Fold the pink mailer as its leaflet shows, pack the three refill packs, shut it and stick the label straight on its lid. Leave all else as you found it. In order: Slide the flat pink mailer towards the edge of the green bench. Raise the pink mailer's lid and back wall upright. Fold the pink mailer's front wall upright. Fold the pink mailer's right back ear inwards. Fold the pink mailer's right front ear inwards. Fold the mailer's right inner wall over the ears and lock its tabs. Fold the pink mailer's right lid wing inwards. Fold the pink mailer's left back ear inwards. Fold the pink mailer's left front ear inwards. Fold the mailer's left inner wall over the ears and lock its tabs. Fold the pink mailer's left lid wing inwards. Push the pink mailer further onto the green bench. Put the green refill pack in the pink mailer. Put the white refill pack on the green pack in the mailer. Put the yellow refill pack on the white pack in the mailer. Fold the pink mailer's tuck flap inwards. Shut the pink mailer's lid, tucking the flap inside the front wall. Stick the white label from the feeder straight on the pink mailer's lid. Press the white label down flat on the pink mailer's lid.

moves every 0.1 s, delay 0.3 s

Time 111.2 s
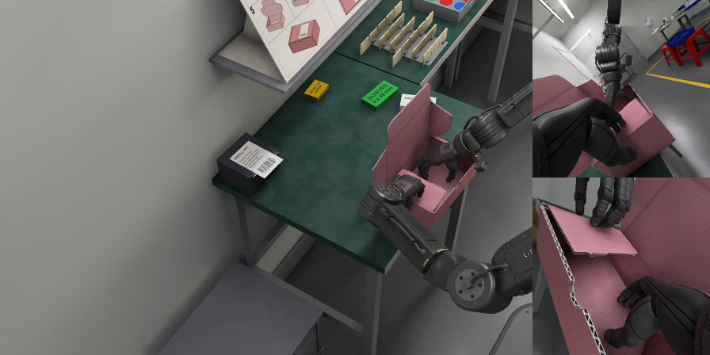C549 R581853549499600500403499522043t512512605i518568606m504568606r489568602l477570592e667789581 L560838519516596521442526423033t513483605i518436606m503439604r489438602l477436592e576792432

Rt499496500m500501501 L505517506494500504500
L504517505495500504500i500501500
L503517503496500503500m500502500
Rt499496500m499502501 L502515502496500503500m500502500
Lm500502500
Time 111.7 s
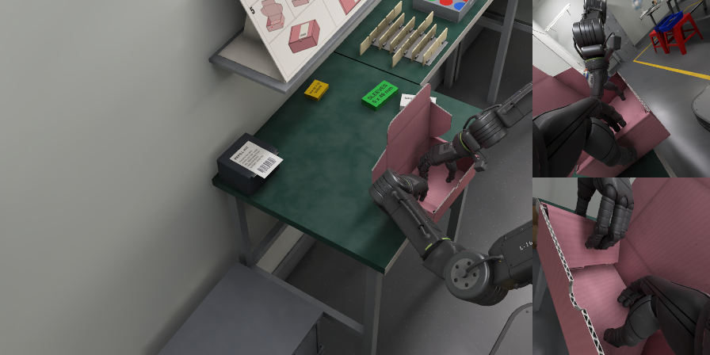C549 R581853549500600500403500522043t513512605i518567605m504568605r489568602l477570592e666789581 L562845522506600508440510421034t513483605i518437606m503436605r489438602l477436592e576792437

L501505501t500500499
Li500502500m500502500
Rt500496500 L500501500t499499499
hold
Rt500495500 Li500501499
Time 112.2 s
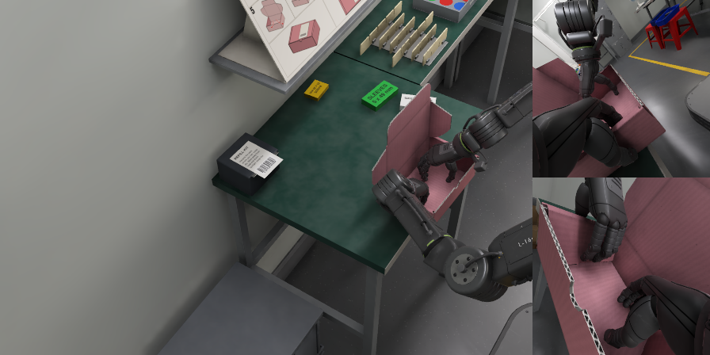C549 R581853549500600500403500522043t512511605i518567605m503568605r489568602l477570592e667789581 L563850523502600503440504420034t513484605i518438606m503438605r489438602l477436592e577793439

Rm500502501 L500500499500499500500t501494499i500504499m500503499r500506500l500506500
L499501498t501488498i500508499m500504499r500507500l500507500
L498501497t502482496i500510498m500506498
L497501497500499500500t502483496r500503499
L498500498500498500500t502484496i499508498m500505499r500504499l500503500
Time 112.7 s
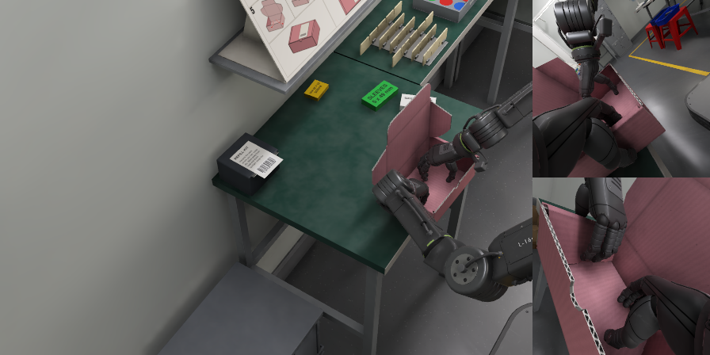C549 R581853549500600500402500522043t512511604i518567605m503568605r489568602l477570592e667789581 L563850523502600503440504420032t512483604i518439605m503439605r489439602l477437592e577793439

L498500498t501484496i499510498
L498500498m500505499
L498501498500498500500t502484495i500512497m500507498r501505499l500503500
Lt502484495m500508498l500501500
Rt500495501 Ll500502500
